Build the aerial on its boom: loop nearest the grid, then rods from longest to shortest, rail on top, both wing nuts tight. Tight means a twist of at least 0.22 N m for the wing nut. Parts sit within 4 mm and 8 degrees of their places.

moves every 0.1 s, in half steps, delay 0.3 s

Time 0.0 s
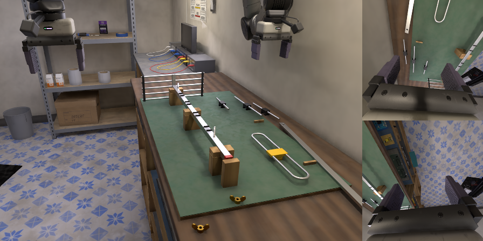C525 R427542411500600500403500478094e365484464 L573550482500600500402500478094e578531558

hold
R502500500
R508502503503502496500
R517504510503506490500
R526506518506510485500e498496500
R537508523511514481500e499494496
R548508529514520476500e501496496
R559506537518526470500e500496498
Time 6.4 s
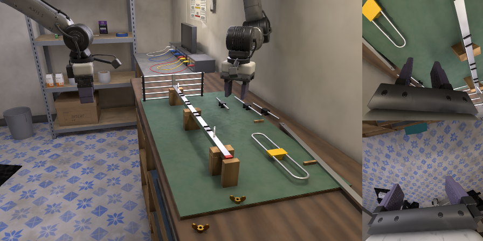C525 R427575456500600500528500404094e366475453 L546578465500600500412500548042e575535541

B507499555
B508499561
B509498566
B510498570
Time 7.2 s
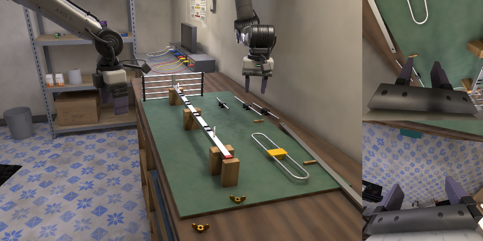C525 R457575432500600500559500419094e400475409 L566578480500600500401500516042e569535561

B512493586
B512493587
B512492588
L502500500 B511490588
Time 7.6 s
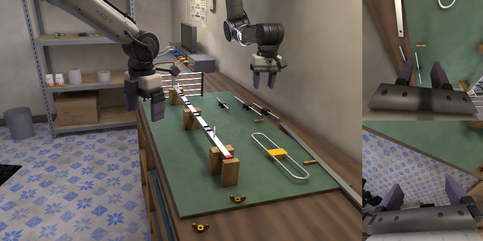C525 R481575420500600500576500435094e431475384 L575578493500600500400500492042e558535573

B511490589
B510490589
B509489587
B508488585
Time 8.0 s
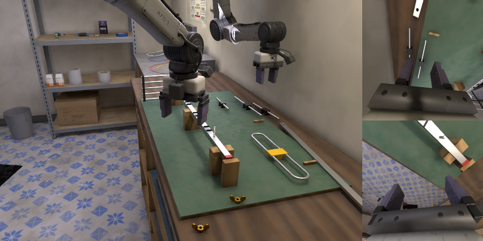C525 R507575414500600500590500457094e468475367 L580578508500600500406500467042e544535581

B507489583
B506489580
B505490576
B504490572
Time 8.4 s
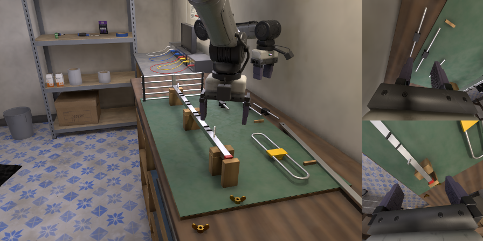C525 R533575414500600500598500481094e507475358 L580578523500600500417500444042e527535585

B503491568
B502491563
B502492558
B501493553
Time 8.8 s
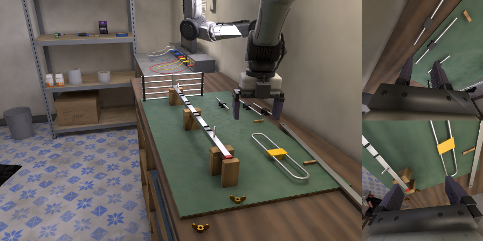C525 R552575419500600500600500502094e539475359 L576578536500600500431500428042e511535585

B501494547
B501495541
B500496534
B500497528
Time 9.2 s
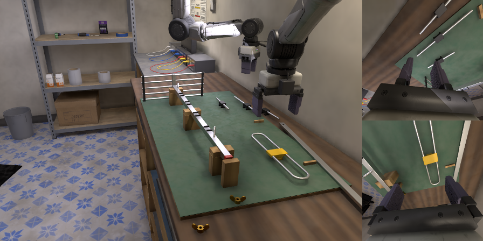C525 R565575425500600500598500517094e561475364 L570578544500600500443500418042e498535583

B500498521
B500498514
B500499507
hold
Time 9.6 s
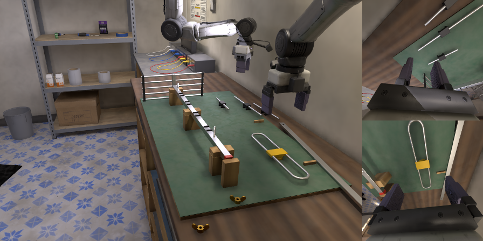C525 R572575430500600500597500526094e573475369 L567578549500600500450500414042e491535581

hold
hold
hold
R498518498500500500478
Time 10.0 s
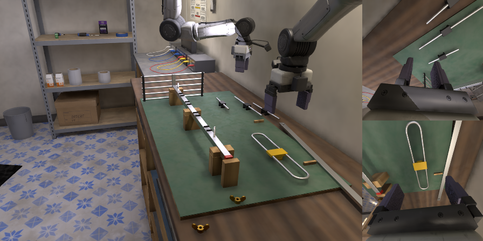C525 R573575431500600500596500527094e575475369 L566578550500600500451500413042e491535580

R497536495
R495556495500502500500
R495568493
R495572493500502500500
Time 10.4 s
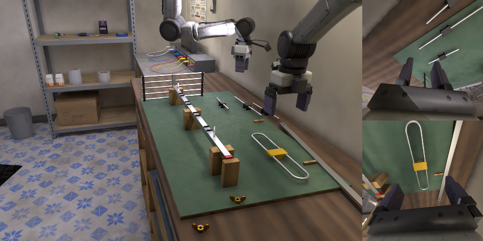C525 R572579430500600500596500527094e575477370 L566578549500600500451500413042e491535580

R495566493500502500500
R495552495500502500500
R496538497500502500500
R498520498
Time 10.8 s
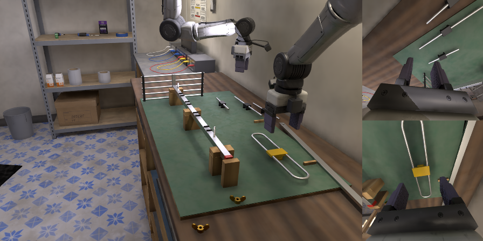C525 R571593429500600500597500525072e575485375 L566578549500600500451500413042e491535580

R500508498
hold
hold
R500520500
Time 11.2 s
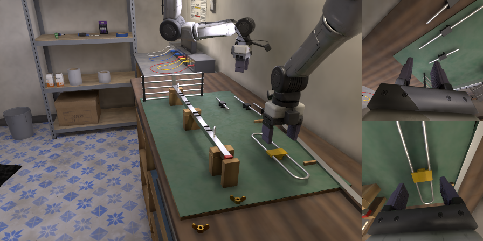C525 R571598428500600500597500524072e575489377 L566578549500600500451500413042e491535580

R498540500
R498550500
R498546500
R500536500e505522521
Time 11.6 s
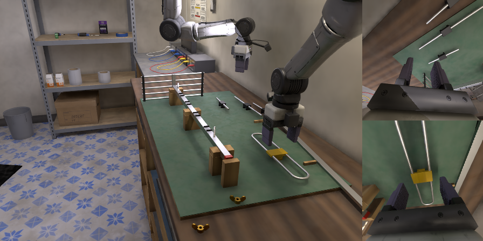C525 R571602428500600500597500524072e575491379 L566578549500600500451500413042e491535580

R500526500
R502514500
hold
hold
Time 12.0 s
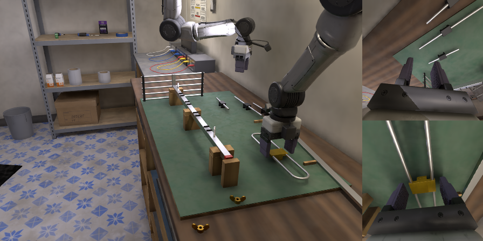C525 R571610428500600500597500525072e576496383 L566578549500600500451500413042e491535580

hold
R500500500500500500460
R500500500500500500460
R500500500500500500460
hold
R500500500500500500460
R500500500500500500460
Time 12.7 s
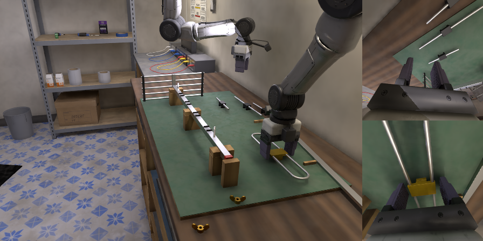C525 R571611428500600500597500524071e576497383 L566578549500600500451500413042e491535580

R500500500500500500490
R500500500500500500490
R500496500500500500490 L501502496500502500500
R497476504 L505516482500518500500
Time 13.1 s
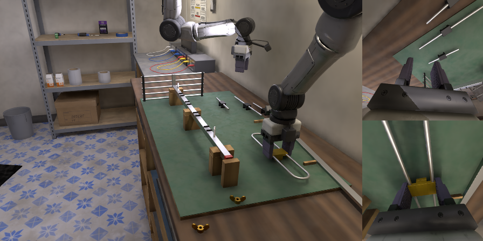C525 R571611428500600500597500524053e576497383 L566578549500600500451500413042e491535580

R493454509500504500500 L507534463500536500500
R476442529500516500500 L512548445500554500500
R456442556500528500500 L513554437500566500500
R436452580500538500500 L513556437500572500500
R428462591500544500500 L510554441500568500500
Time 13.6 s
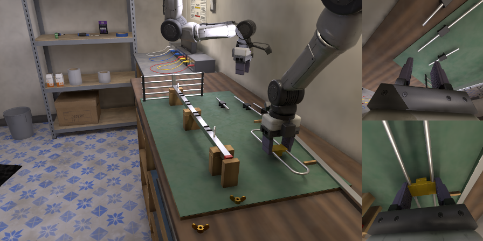C525 R570605429500600500597500522053e575493380 L567582544500600500437500423042e495536580

R424468594500546500500e481554536 L509544449498556500500
R424468596500548500500e478560543 L508532461498540500500
R426470596502550500500e471566548 L505518479500522500500
R424472594502552500500 L501508490500508500500
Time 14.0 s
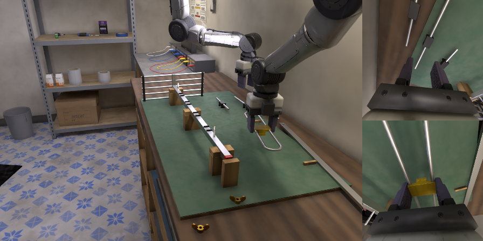C525 R556595446500600500600500494053e571501383 L570594531500600501408500462042e505535578

R422476596500554500500 L501502496
R421480598500552500500
R421484598500552500500e436572578
R422488596500552500500
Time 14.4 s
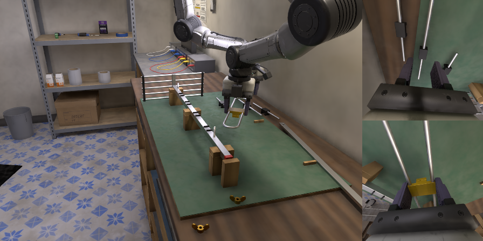C525 R541589466500600500591500459053e563516395 L570597527500600500403500475042e507535576

R423492598500552500500
R421496598502550500500
R421496598502548500500e411544588
R422494596500546500500e414534591
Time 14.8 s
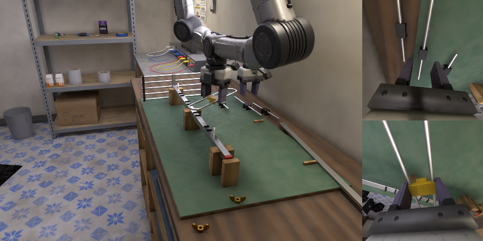C525 R525586486500600500569500428053e547530411 L571597527500600500403500475042e507535576

R431494589500542500500e419522583
R439496576500534500500e427512572
R456498554500524500500e448506551
R471498536502516500500 L500500500
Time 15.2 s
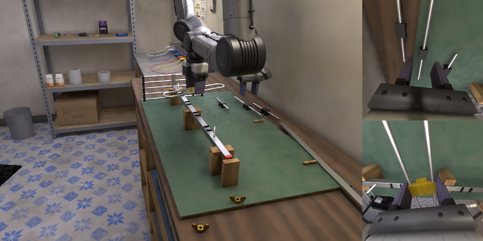C525 R509585506500600500540500408053e529537430 L571597527500600500403500475042e507535576

R485498520502508500500
R491498509
hold
R500500500500500500500
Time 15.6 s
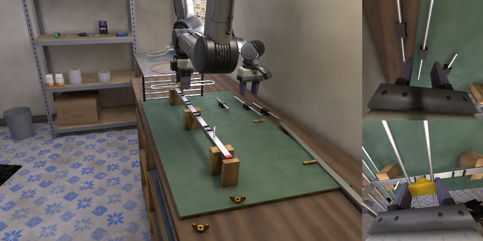C525 R500585517500600500525500403053e521538438 L571597527500600500403500475042e507535576

hold
hold
R500514498 L500514498500498500500
R501528496 L501530496500494500500
R501532496 L501540496500490500500
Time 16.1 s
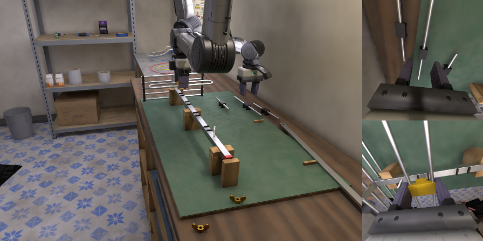C525 R500584518500600500524500403053e520538438 L571597527500600500403500475042e507535576

R500524500 L500538498500490500500
R500520502 L500536500500494500500
R500516500 L500530500
R500514500 L500524498
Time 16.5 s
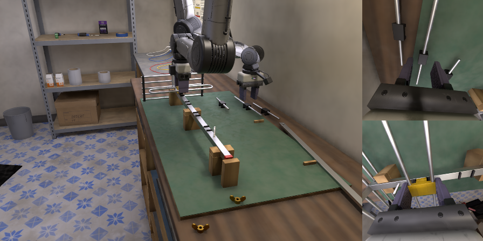C525 R500590517500600500524500403053e520538438 L571605527500600500405500470042e508536573

R500510500 L500516498
R500506500 L500510500
hold
hold
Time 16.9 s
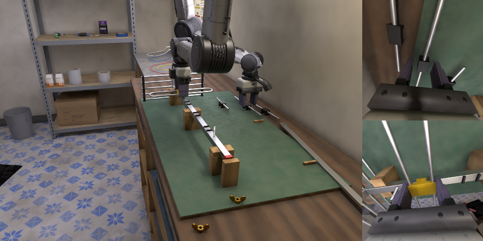C525 R500593517500600500524500403053e520538438 L571610527500600500405500469042e508536571

hold
R500500500500500500515 L500500500500500500460
L500500500500500500460
L500500500500500500460
hold
L500500500500500500466
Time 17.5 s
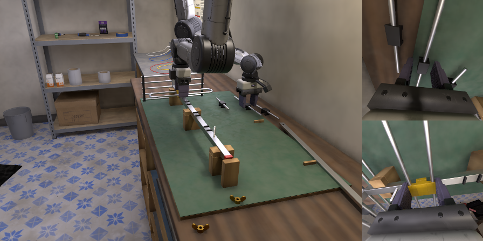C525 R500593517500600500524500403055e520538438 L571610527500600500405500469042e508536571

hold
hold
hold
R502488498
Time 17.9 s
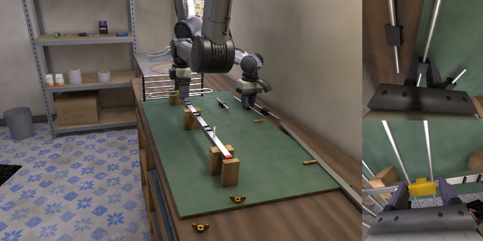C525 R500593517500600500524500403068e520538438 L571610527500600500405500469021e508536571

R505466497e509500495
R524450485e521500483
R557446470e537498465
R586454452e552494447 L500500500
R603464442e564490436
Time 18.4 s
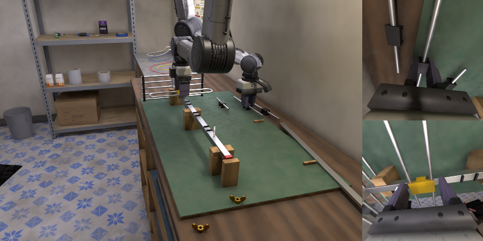C525 R501589517500600500524500403068e522538437 L571610527500600500405500469021e508536571

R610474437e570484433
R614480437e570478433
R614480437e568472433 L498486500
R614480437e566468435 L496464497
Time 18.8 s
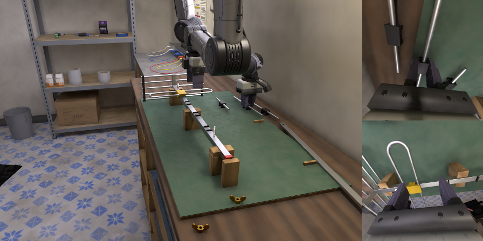C525 R518580507500600501524501403068e534536424 L571610527500600500405500469021e508536571

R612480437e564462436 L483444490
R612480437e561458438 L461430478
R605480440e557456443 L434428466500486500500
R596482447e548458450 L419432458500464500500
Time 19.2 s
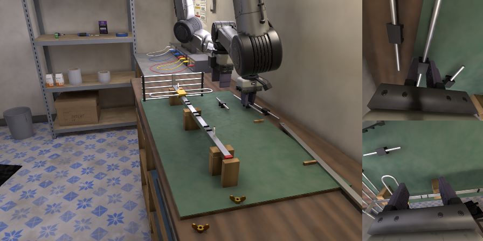C525 R542576494500600500524501403068e548529410 L570605526500600500405500469021e506536573

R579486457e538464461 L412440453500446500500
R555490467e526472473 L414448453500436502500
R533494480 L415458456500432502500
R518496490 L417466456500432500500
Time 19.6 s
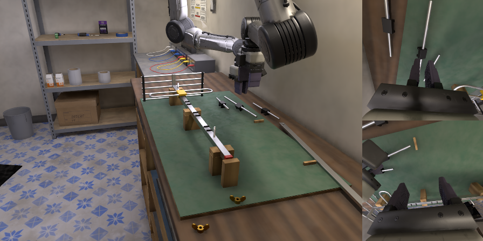C525 R563571482500600500524500403068e558521399 L557591519501600500411500454006e492537571

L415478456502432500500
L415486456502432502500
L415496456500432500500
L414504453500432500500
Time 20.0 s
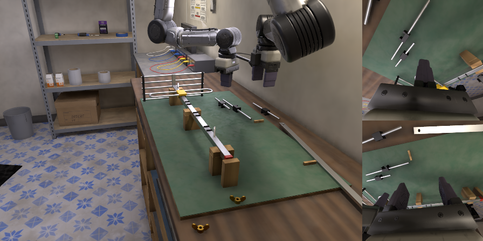C525 R569570478500600500524500403068e560518397 L539582510501600499443500418000e472536559

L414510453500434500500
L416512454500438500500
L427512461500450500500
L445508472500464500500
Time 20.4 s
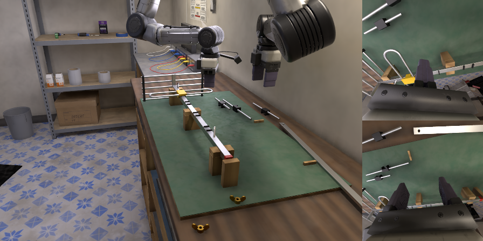C525 R569570478500600500524500403068e560518397 L521582501500600500488500401000e452528545

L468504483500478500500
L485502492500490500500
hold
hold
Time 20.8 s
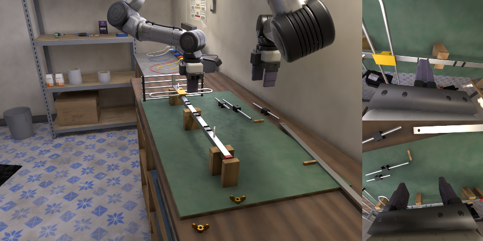C525 R569570478500600500524500403068e560518397 L508584494500600500521500402000e441520538

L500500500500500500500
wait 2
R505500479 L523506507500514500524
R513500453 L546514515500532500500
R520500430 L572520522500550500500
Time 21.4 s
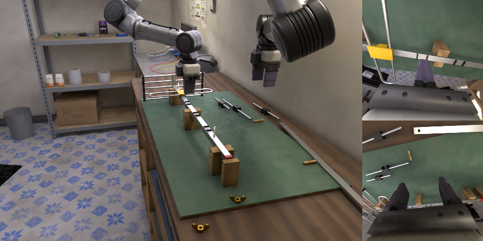C525 R569570478500600500524500403068e560518397 L507584493500600500524500403000e441520538

R521500422 L583524526500562500500
R516500432 L589526529500568500500
R513500451 L585524528500568500500
R506500473 L583524528500570500500
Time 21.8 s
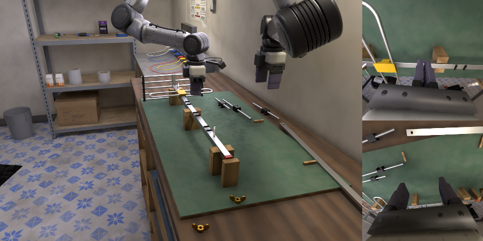C525 R572570468500600500524500403068e559511386 L517587496500600500498500400012e454528544

R504500488 L581524528500570500500
L583524528500570500500
L585524528500568500500
L585524528500566500500
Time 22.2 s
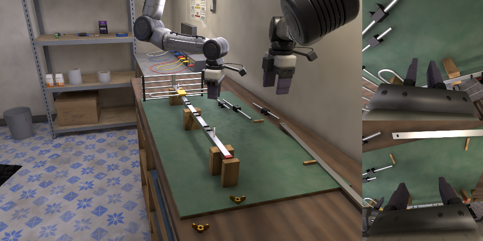C525 R574570459500600500524500403068e559506380 L535593502500600500450500413024e474536554

L583524526498562500500
L568518522498550500500
L546512515500534500500
L523506507500518500500
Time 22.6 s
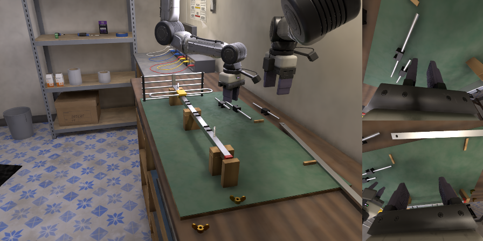C525 R574570459500600500524500403068e559506380 L552598508500600501415500447024e495538562

L510504501
L504502503500502500500
hold
hold
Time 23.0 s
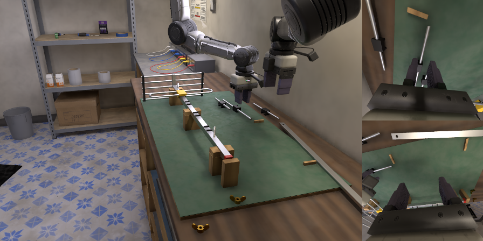C525 R574570459500600500524500403068e559506380 L561600510500600500406500467024e502538565

hold
L498520498500498500500
L499540496
L497548495500498500500
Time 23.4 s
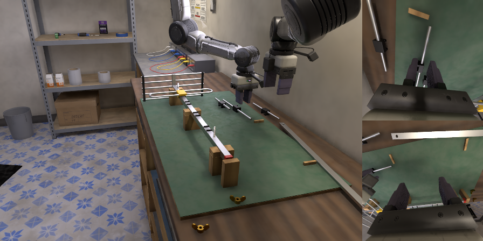C525 R574570459500600500524500403068e559506380 L561600511500600500406500467024e502538565

L498544498
L500536502
L500526502
L500514500
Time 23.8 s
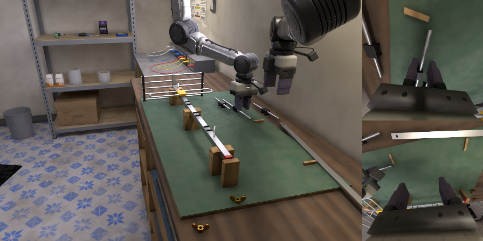C525 R574570459500600500524500403068e559506380 L561609510500600500406500466024e503538562

hold
hold
hold
R500500500500500500474 L500500500500500500476
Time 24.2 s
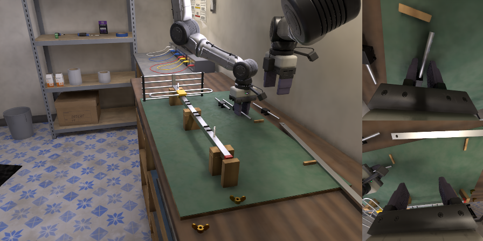C525 R574570459500600500524500403068e559506380 L561613510500600500406500466024e504538561

hold
hold
hold
hold
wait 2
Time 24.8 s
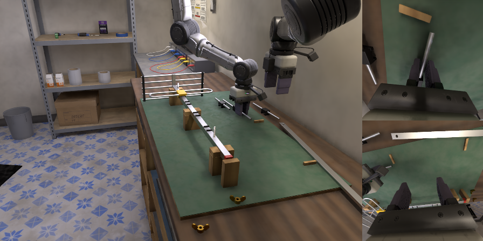C525 R574570459500600500524500403051e559506380 L561613510500600500406500466008e504538561

hold
L500488500
L500466500
L500438500
L500416500
